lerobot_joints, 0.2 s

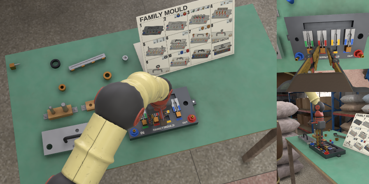R joints 64 25 38 89 -2 28 -43, 268 -492 60, -2 0 -100, -34 -94 1, 29. Torso joints 284. Base. Camera -99 -149 1433, 33 -23 -91, -56 -83 1
{"j1.pos": 63.8, "j2.pos": 24.6, "j3.pos": 38.0, "j4.pos": 89.0, "j5.pos": -1.7, "j6.pos": 28.4, "j7.pos": -42.6, "grip.pos": 22, "t1.pos": 283.9, "forward.pos": 0.0, "left.pos": 0.0, "turn_left.pos": 0.0}

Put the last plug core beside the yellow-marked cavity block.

{"j1.pos": 63.6, "j2.pos": 23.6, "j3.pos": 37.7, "j4.pos": 89.6, "j5.pos": -1.7, "j6.pos": 29.3, "j7.pos": -41.9, "grip.pos": 31, "t1.pos": 283.9, "forward.pos": 0.0, "left.pos": 0.0, "turn_left.pos": 0.0}
